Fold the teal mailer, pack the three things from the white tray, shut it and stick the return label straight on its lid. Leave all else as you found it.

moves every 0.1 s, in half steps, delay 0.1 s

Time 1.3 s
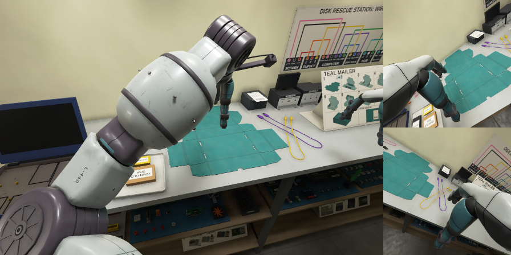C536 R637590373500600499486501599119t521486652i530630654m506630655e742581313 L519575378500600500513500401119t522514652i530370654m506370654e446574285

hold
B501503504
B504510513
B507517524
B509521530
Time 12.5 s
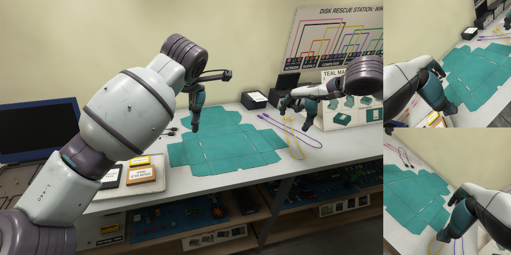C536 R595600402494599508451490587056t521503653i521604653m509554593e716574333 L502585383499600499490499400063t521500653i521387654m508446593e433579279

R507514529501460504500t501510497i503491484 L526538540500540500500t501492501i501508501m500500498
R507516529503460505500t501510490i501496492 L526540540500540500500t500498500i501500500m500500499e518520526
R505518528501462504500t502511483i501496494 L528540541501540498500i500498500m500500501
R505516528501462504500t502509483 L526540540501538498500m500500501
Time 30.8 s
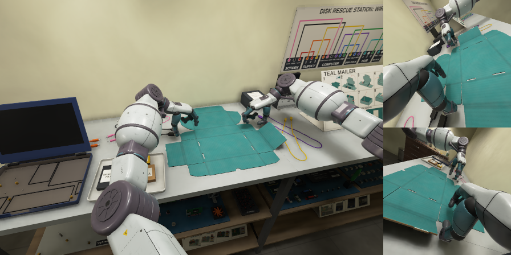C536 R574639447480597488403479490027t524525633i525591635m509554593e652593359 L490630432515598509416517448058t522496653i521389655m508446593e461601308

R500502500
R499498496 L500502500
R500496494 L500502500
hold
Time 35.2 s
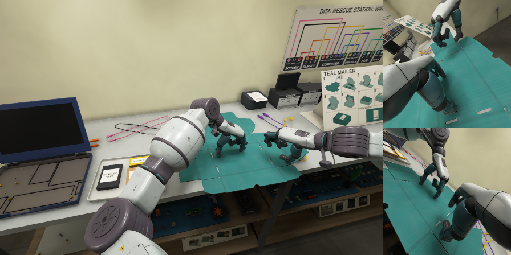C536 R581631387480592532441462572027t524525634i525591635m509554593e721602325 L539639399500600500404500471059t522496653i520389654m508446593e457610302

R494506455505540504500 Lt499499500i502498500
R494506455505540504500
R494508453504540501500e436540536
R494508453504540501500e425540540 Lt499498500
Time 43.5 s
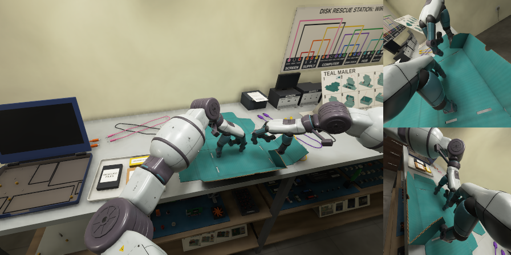C536 R572627391472595514415469543040t523517645i522599646m509554593e714594333 L539639399500600501405500470058t521495654i521389655m508446593e457610302

R557504518503522505500
R536506512
R514504508
R500506506500500500500 Li502494500
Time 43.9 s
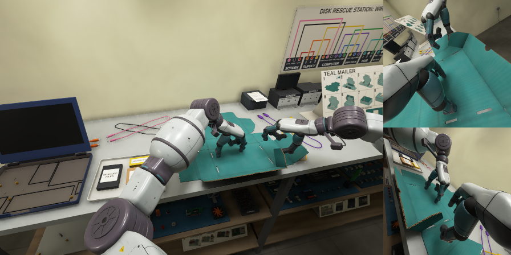C536 R581627394471594520423465553040t522517645i522599646m509554593e723595325 L539639399500600501405501470058t521496653i521389655m508446593e457610302

hold
hold
R505498526499490498500t501502496i500498496 L501550502
R510488548497480495500t502505492i502495492e489476516 L501554502
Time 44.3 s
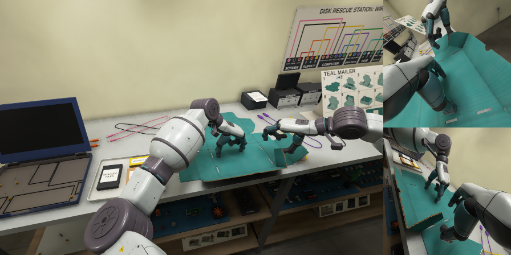C536 R581627394471594520422465552040t522517645i522599646m509554593e723595325 L539639399500600501405501470058t521496653i521389655m508446593e457610302

R514478568497472495500t502505492i502496492e481474524 L499556502i502494499
R515476575497466495500t502505492i502496493e469486531 L499560502
R514484576495464495500t501503498i499500500e459500536
R510496571495462495500t500504500i500495499m500500498e450508540
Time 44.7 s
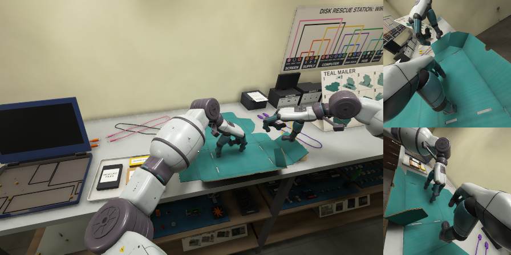C536 R584621406471595513412468535030t524523635i525593636m509554593e719591329 L539639399500600501405500470059t521496653i521389654m508446593e458610302

R507512564498462493500t500499500i500499499m500500499 Lt499500500
R505520559498464493500t500499501i500499500
R505526557498464493500t501505499i501496499m500500498
R503528557498464491500t501512497i502489496m500500496 Li502493501
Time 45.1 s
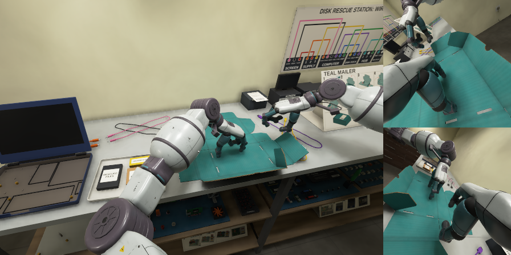C536 R586623417473596504405473511029t524524635i524592637m509554592e708594338 L539639399500600501405500470059t521496653i521389654m508446593e458610302

R503534557498464491500t501513496i502488495
R502540552498466491500t499496499i499505500m500500503e422498543 Lt499499501
R502560544500472492500e433504533
R501576535500480494500t499491501e447518521
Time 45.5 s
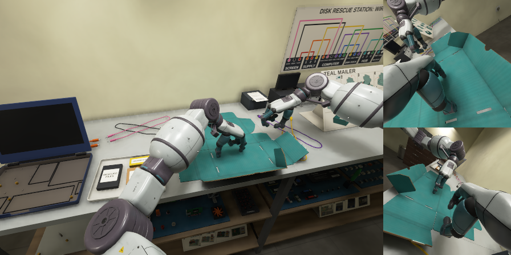C536 R587629426477597497404477487018t524531633i525585634m509554591e693596346 L538639399500600501405501470058t521496653i521389655m508446593e457610302

R498580522499490496500e468524510
R497570512e487522501 Li503493499
R498554508
R496540507
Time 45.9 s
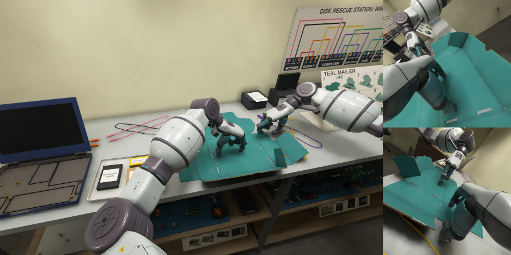C536 R587642429479598496404479480027t524525633i525591635m509555593e685600349 L539639399500600501405500470058t521495654i521389655m508446593e457610302

R488526505 Lt499500499
R479514502
R473514501 Li502493500
R475514501
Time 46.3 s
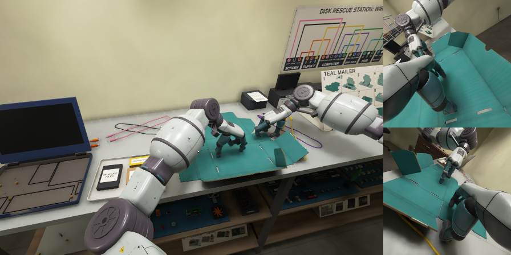C536 R585645428480598497404479481028t524525633i525591635m509555593e684602349 L539639399500600501405500470059t521496653i522388654m508446593e458610302

R479514502
R482514504t500503500
R485502502
R485488502t500505499 Li502491500
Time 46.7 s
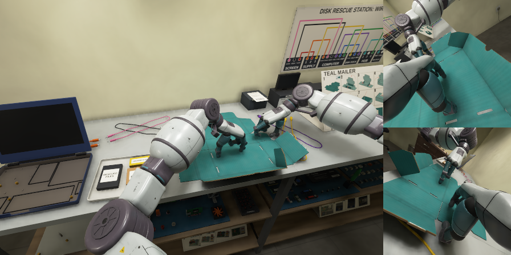C536 R584644428480598497404480481030t524522634i525591635m509555593e683601349 L539639399501600501405501470059t521497653i521390655m508446593e457610302

R483478502498498506500 Lt499497501
R479470501498498508500t500507496e499488504 Lt499497501i502491499
R471464500495500509500t500508496e497486503
R461458498495500509500t500509495 Li502491499
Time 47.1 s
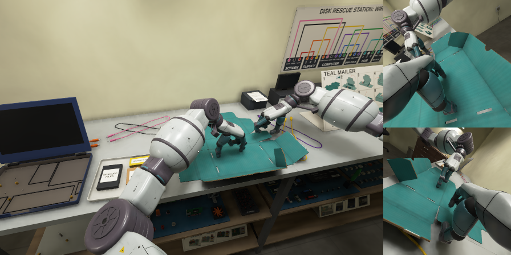C536 R583637428477597496405477481031t524522635i525591635m509555593e684600350 L539639399500600501405501470059t521497653i521389655m508446593e457610302

R448462494
R438472493499498504500t500506498 Li502491500
R431482494t501503500 Lt500498501
R429494493497500503500t501501501e468494512
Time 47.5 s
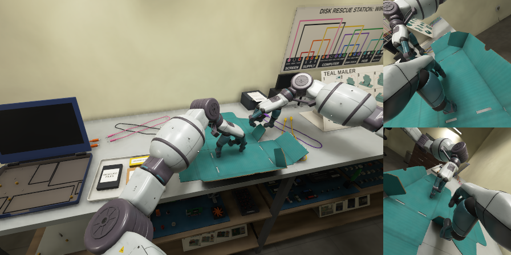C536 R573628426474596496406474480023t524530630i525591635m509555593e680597352 L538639399500600501405500470058t521494653i521387655m508446593e457610302

R429508493t501499502
R431520495t501498503
R437538495t501497503
R445552497t501496503 Lt500500499
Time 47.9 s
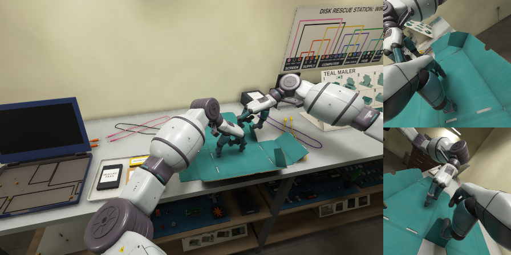C536 R559628423473596495406472481023t524530632i525591635m509555593e673597354 L538639399500600501405500470057t521494654i521388655m508446593e457610302

R456564500500500500500t500496502e477522502 Li502493499
R466566503t500497501e481520501 Lt500501499
R482546505e490516499
R496518505t499498500
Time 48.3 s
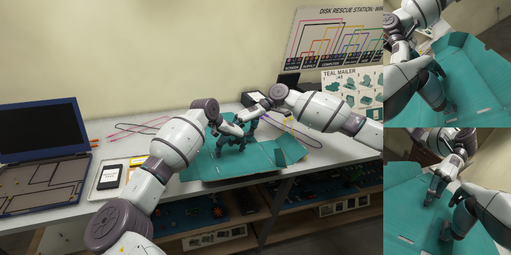C536 R550639421473596495406473481027t525526634i525591635m509555593e667601355 L538639399500600501405500470058t521495653i521388654m508446593e457610302

R506478508
R512452509 Li502493500
R525440513t500499499
R541448515t500501499e527468499 Lt499499501
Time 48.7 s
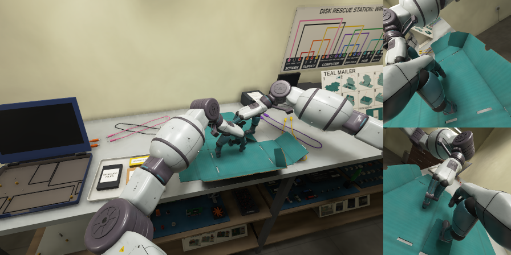C536 R552632422473596495406473481028t524524634i525591635m509555593e668600355 L538639399500600501404500470059t522496653i521388654m508446593e457610302

R557460520e535472495
R563472519e535480493 Lt499500501i502494500
R559480520
R545486517
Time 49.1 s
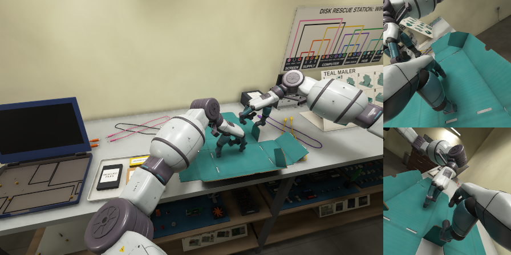C536 R564623424473596496406472481027t524525633i525591635m509555593e674595354 L539639399500600501405500470058t521496653i521389654m508446593e458610302

R525496513
Li502493500
hold
R498508508
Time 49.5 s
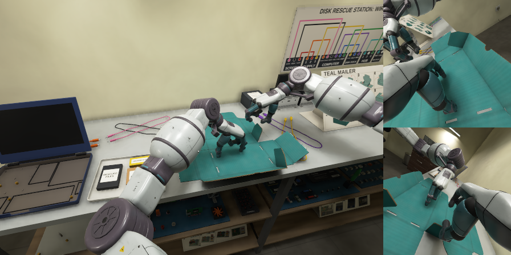C536 R568620425473596495406472481027t524525633i525591635m509555593e678594353 L539639399500600501405500470058t521496654i521389655m508446593e458610302

hold
hold
R498510508
R497512510
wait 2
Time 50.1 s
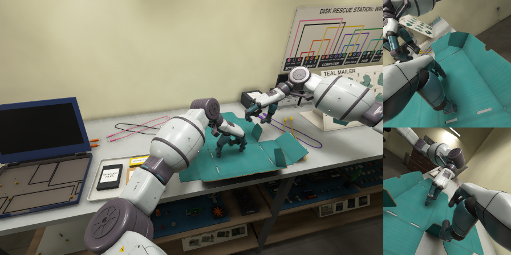C536 R568621425473596495406473481027t524525633i525591635m509555593e677594353 L539639399500600501405500470058t521496654i521389655m508446593e458610302

hold
R501504490500502494500t500498501i500502501 L500532500
R500500471502504486500t498495506i498505506 L498502499496500507500t499500500
R501494452504506478500t497492512i498508511e538466490 L484468489497492503500t499500499
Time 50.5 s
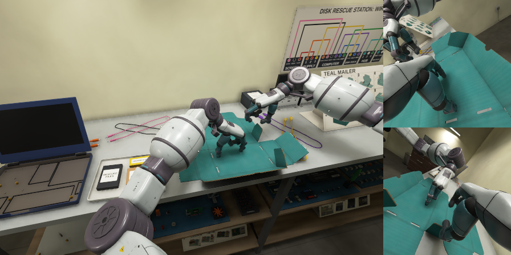C536 R568621424474597495405474481028t524525633i524592635m509555593e678593353 L538639399500600501405500470058t521495654i521388655m508446593e457610302

R502490440502508476500t497490516i497509516e536458491 L466434474500484500500t500500499
R496488432503508474500t499491514i499510513 L442418455503474497500i499504500
R487496432502506476500t502491508i500506507 L434430447504468493500t501501500i498506500e425474424
R474512443504506478500t502493503i500507502 L438452446506464491500
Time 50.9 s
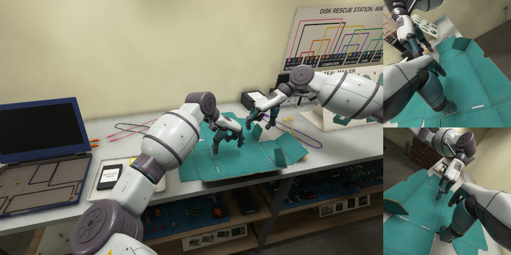C536 R569619413491600499401490486045t521513650i521604653m509555593e685586351 L532628394500600501408501460060t521495653i523383655m508446593e450606297

R467526456503504482500t502495500 L450464449507464489500
R460540472501502490500t501495500 L463474446507464489500
R460548487t498497500 L469480448506464491500
R468558495498500499500e478522506 L475484448508464494500
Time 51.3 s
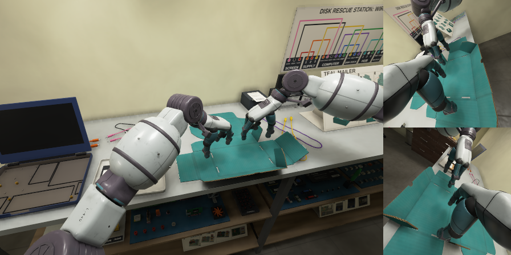C536 R563623404503600501401503489056t524506653i521611655m509555593e683583352 L522619383506600507422509438059t521496653i521388655m508446593e436603278

R479564501e487522503 L479486449508464494500
R489558501 L479486447508464492500
R496552499 L479486447508464492500
R498540499 L479484449508464492500
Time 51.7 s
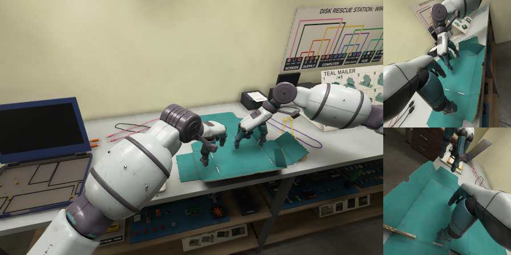C536 R558635403504600500401504489058t521504653i521611655m509555593e679588353 L517616372508599514441516421059t521496653i521388655m508446593e427601262

R500532500 L481486449508466494500
R502528501i500501500 L484488454508470494500e480480438
R502534501 L487494463505476495500
R499534502 L492498483503486497500
